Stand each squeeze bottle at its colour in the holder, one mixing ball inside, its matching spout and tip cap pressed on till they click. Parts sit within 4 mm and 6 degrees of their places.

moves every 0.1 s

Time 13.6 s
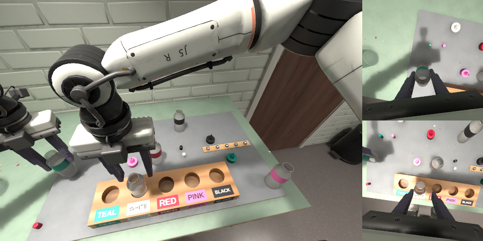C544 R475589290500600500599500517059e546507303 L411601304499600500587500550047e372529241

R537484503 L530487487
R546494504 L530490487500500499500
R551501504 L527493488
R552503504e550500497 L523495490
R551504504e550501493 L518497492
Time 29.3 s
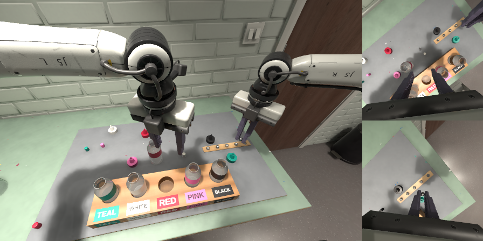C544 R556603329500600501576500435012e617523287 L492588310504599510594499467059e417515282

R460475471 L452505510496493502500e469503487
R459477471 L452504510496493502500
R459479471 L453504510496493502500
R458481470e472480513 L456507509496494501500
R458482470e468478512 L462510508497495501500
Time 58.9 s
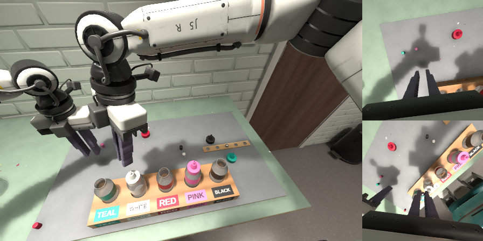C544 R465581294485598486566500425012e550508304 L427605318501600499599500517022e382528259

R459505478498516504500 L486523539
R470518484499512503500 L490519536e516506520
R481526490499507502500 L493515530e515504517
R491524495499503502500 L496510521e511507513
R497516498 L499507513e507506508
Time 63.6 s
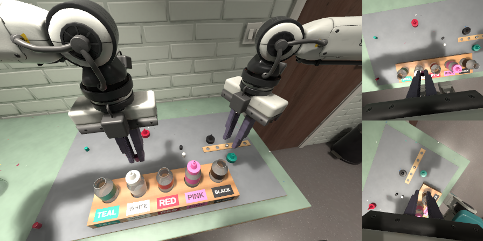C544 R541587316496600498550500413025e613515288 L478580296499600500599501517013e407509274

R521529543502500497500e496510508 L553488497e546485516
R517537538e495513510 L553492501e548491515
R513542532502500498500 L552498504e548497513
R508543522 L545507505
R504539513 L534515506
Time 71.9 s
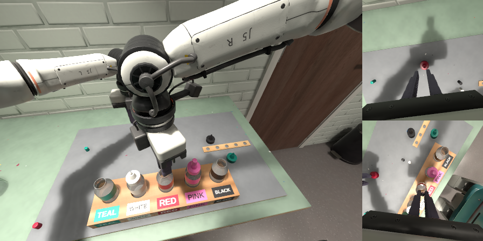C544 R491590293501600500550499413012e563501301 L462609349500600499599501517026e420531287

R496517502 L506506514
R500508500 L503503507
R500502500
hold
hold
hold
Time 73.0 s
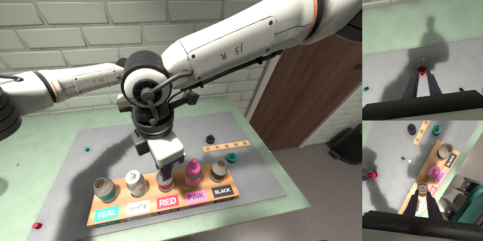C544 R491593294500600500550500413025e562503302 L464617352500600500599500517026e425537289

L500511500
L500505500
hold
hold
L500501500500500500474
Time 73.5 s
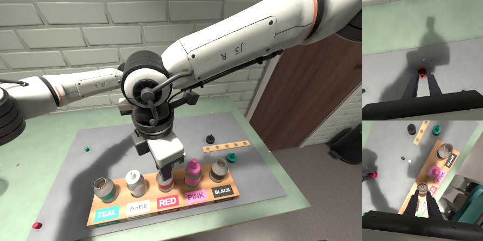C544 R491593294500600500550500413025e562503302 L464619352500600500599500517026e425538289

hold
hold
hold
hold
hold
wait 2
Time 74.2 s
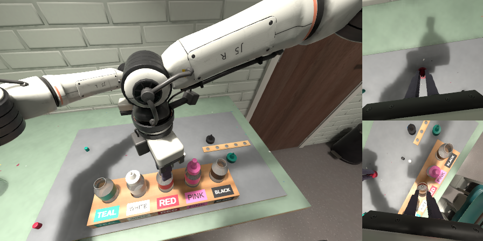C544 R491593294500600500550500413025e562503302 L464619352500600500599500517017e425538289

R502491500 L499493498
R506482499 L498484494499500500500
R519475498500498500500 L494473483
R533473497500497500500 L491467472498500499500
R544479497500496499500e547493488 L490466463496500499500
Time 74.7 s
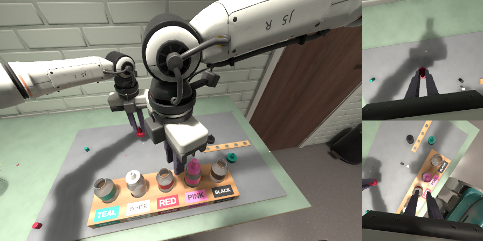C544 R501582293499600500553501415025e573500300 L461607343500600499599500517017e417531286

R551489500500495499500e552500487 L491469457495500499500e470476483
R554498506499494499500e555510487 L495473454495500499500
R553504511499494499500e553517486 L500476454495499499500
R545509516500494499500e544519487 L505480459495500500500
R536511520500494499500e533518490 L508483466495500500500
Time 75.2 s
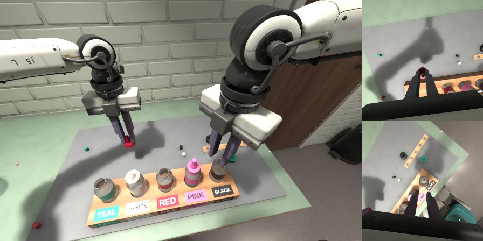C544 R528582298499600500562501422025e601505292 L460594320501600492599500517017e403521277

R527511521500495499500 L511486472495500499500
R519511522500496499500 L514488475496500499500
R515514532500495499500 L523487472496500499500
R514518542500494499500 L532485468495500499500
R509520548501494500500 L540486470495500499500
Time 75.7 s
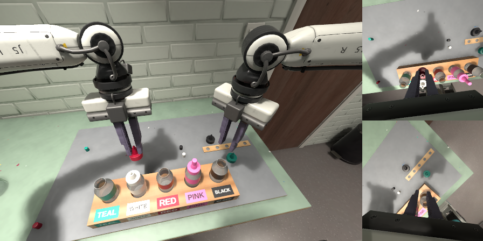C544 R537589313500600499569499427025e609514291 L470587306503599485599500517017e405517276

R502522550501494500500e487510514 L544490474495500499500e527491511
R496524550501494500500e479508518 L541498480496500499500
R492525548501495500500 L535504486497500499500
R490527541501496500500 L523508492
R491528531 L511510497499500499500
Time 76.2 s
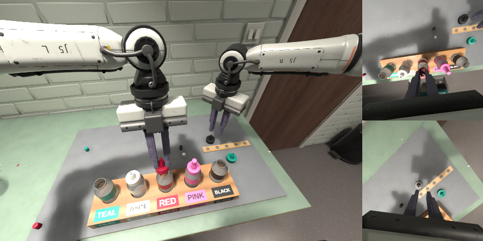C544 R535605340500600499576499435025e598521300 L490587295503598479599501517017e418515282

R493522518501499500500
R496515508 L500502500
R499508503
hold
hold
hold
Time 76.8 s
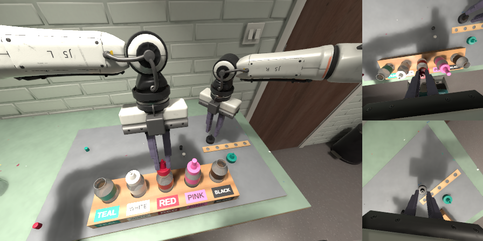C544 R534610343500600500576499435025e595525303 L491588295504598478599500517017e418516283

hold
R499505500 L500503500
R499511500 L500505500
R500517500 L500504499
R500519500 L501502497501500500500
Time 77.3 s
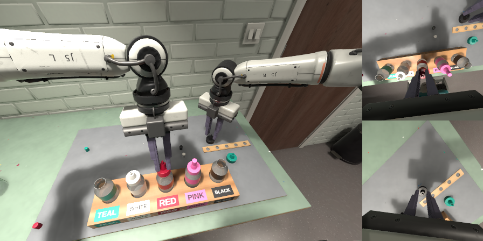C544 R534616343500600500576499435025e594527304 L491590295504598478599500517017e418517283

R500516500 L501502496507500501500
R500511500 L500502497513500502500
L500503499514500502500
L500504500512500502500
L500505500507500501500
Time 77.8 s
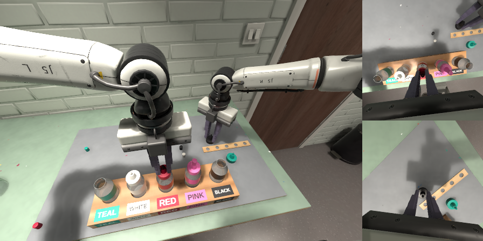C544 R534620344500600500576500435025e594530305 L491592294500600499599500517017e418511281

L500505500
L500504501
L500502501500500501500
hold
hold
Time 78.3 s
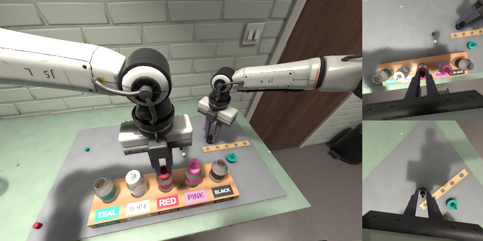C544 R534620344500600500576500435025e594530305 L491593294500600500599500517017e418511281

R500501500500500500474 L500501500500500500510
L500501500500500500505
hold
hold
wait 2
L499503500
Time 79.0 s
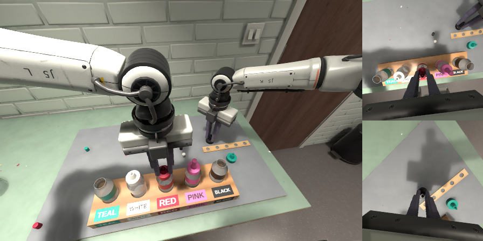C544 R534620344500600500576500435017e594529304 L491593294500600501599500517022e418511281

L498510500
L498517499
L497519499
hold
L498511499e501501500
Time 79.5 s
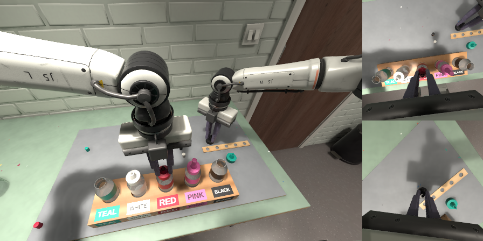C544 R534620344500600500576500435017e594530305 L491593295500600502599499517022e418512282

Re498496500 L499503500
L499502500
L499502500
hold
hold
R500494500 L499495500
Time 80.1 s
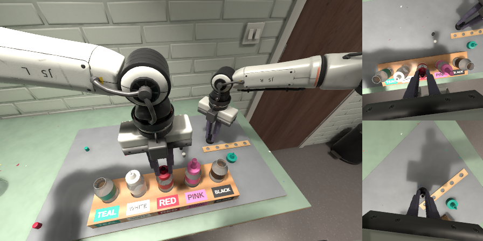C544 R534619343500600500576500435017e593528304 L491592294500600500599500517022e418510281

R500485498 L499486500
R499471491501500499500 L497473501500498500500
R498462483502499498500 L492465503500497500500
R498461474503500497500 L483469505500494500500
R498464469503500497500 L474478509500490500500
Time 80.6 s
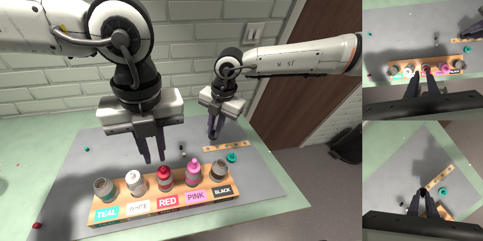C544 R533602334503600504576500435017e597520301 L485578296500600501597500524022e414505276

R498469468503500497500 L465489512500487500500
R498474468503500497500 L459498514500485500500e471501483
R498481474502500497500 L461502513499486500500
R498486478501500497500 L468503511500488500500
R498486475502500497500e496485495 L478503508500492501500
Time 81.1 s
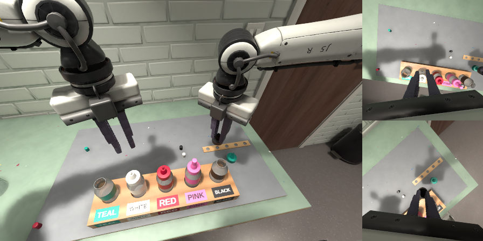C544 R532590319508599510577500436017e599512296 L466577302501600500588499547022e400507268

R498482469503500497500e496482493 L487502504500495501500
R497483464504500497500e495481493
R497488463504500497500e491483495 L499501500
R498498469503500497500e490488498
R499508478501500498500e489494502
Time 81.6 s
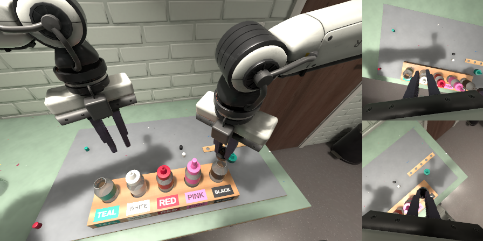C544 R531584302514597517577500436017e595502293 L464577303500600500587500550022e398507267

R499512488500500499500e492499504
R499511495
R500507498 L500500500
R500502500
hold
hold
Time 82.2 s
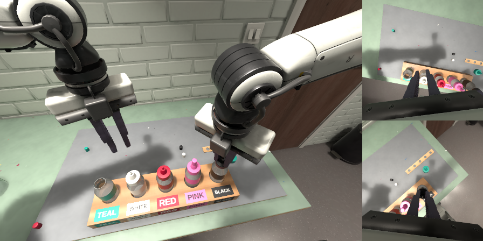C544 R531588299514597517577500436017e593503295 L464577303500600500587500550022e398507267

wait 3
R500503500
R500506501
R501504502
R502501502
R503501502495500504500
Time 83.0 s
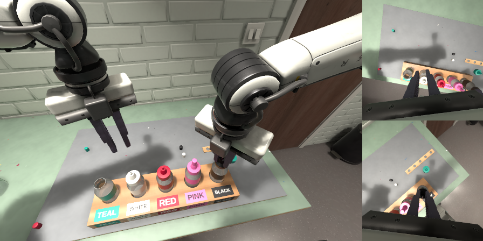C544 R531590300514597517577500436017e593504295 L464577303500600500587500550022e398507267

R502503502490500509500
R501504502488501510500
R500505501490500508500
R500506500495500504500
R500505499
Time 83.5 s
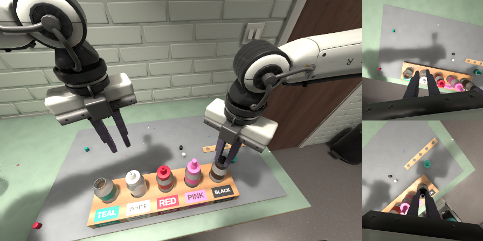C544 R532592301500600500576500436017e605512293 L464577303500600500587500550022e398507267

R500503500500500500500
R500502500
hold
hold
R500502500500500500510
R500502500500500500505
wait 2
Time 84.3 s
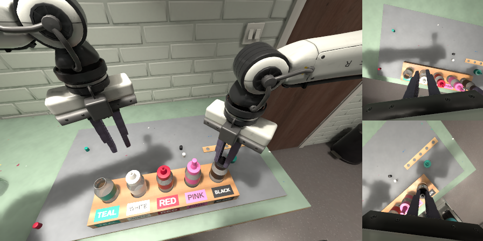C544 R531592301500600500577500436017e605513293 L464577303500600500587500550022e398507267

hold
hold
R501506499
R502514499
R503518499
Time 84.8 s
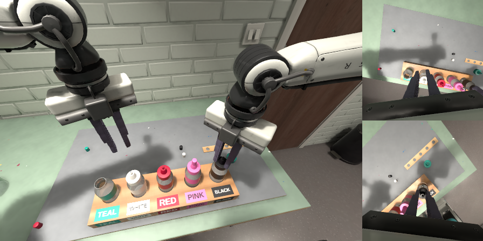C544 R532593301500600501576501436022e605513294 L464577303500600500587500550022e398507268

R503520499
R503516499
R501507500
R501502500
R500502499
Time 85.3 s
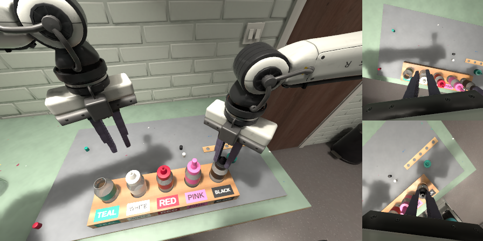C544 R532593301500600500576500436022e605513293 L464577303500600500587500550022e398507267

R500502499500500500500
hold
hold
R501498500e499495498 L505505503
R501492500 L512512507
R502482501 L522520512
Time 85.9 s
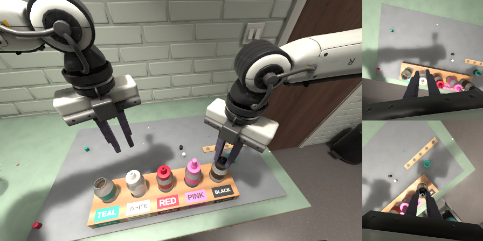C544 R532591301500600500577500436022e605512292 L466580305500600500587500550022e400508269

R504475502 L530527516
R510474503500499500500 L532530516
R516477505500498500500 L531529516e530511521
R521483507500498500500 L526524513e526509516
R524489509500498500500 L521519511e520509512
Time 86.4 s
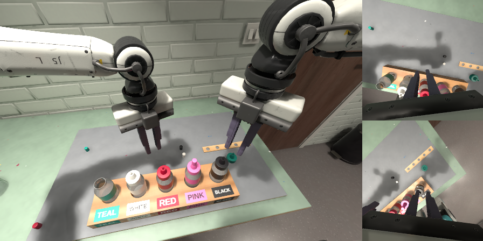C544 R538579303500600501578501437022e612511286 L482594313499600500587501550022e416514281

R522495508499498499500 L521519511e519511511
R520498507500498499500 L524522513e524513512
R522500508500498500500 L528527515
R525501508500497500500 L532530516
R524501508 L531528516
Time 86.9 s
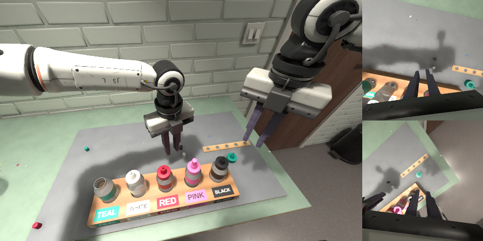C544 R551577307499600500581500441022e621516279 L497608320499600500587501550022e431522288

R520501507500498499500 L525524513
R513501505 L517517509
R508500503 L510510506
L505504503
hold
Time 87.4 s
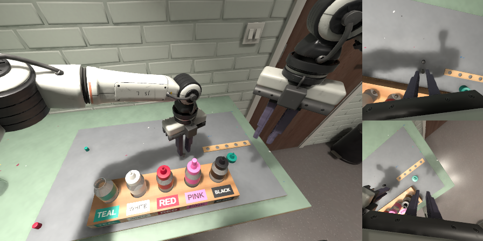C544 R558577309500600500582500442022e624519276 L505616324499600500587501550022e441529290

hold
hold
hold
L500507500
L500513499
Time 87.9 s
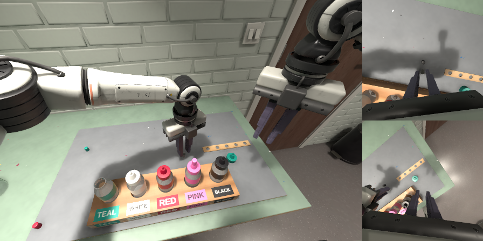C544 R558577309500600500582500442022e624519276 L505618324500600500587500550022e441530290

L500514499
L500511500
L500507500
hold
hold
hold
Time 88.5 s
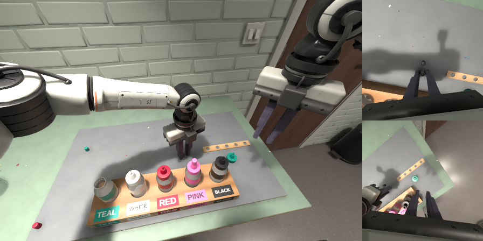C544 R558577309500600500582500442022e624519276 L505622324500600500587500550022e442532291

L500500500500500500478
hold
hold
hold
hold
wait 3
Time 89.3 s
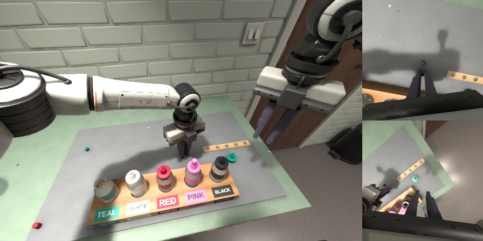C544 R558577309500600500582500442022e624519276 L505622324500600500587500550012e442532291

R500504501500499501505 L500492499
R499508502499499501500e500499500 L498483498
R497513504498499501500 L493472493
R495517506497499502500 L487463488
R494522507496498503500 L481461482
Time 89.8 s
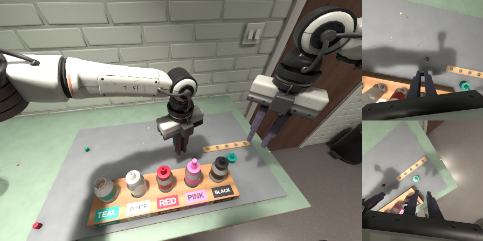C544 R556584311497600496583500444027e624520278 L501608320500600501587499550012e436525289

R494523508496498503500 L477463477
R495521506497499502500 L475467475e470474486
R496517505498499502500 L475472476
R496514505498499502500 L479479480
R497514505498499502500 L483484483
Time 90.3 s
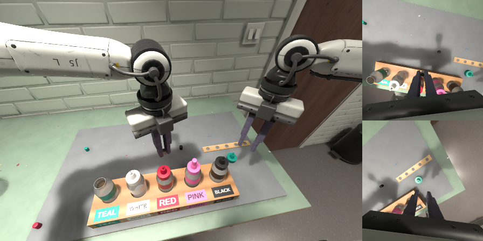C544 R554594315494599490584500446027e622524282 L489593308500600501587499550012e420513282

R496518506497498502500 L482484482
R495521507496498502500 L479482479
R494522507496498502500e492503510 L474480475
R494522506497498502500 L472480473
R495518505498499502500 L474486475
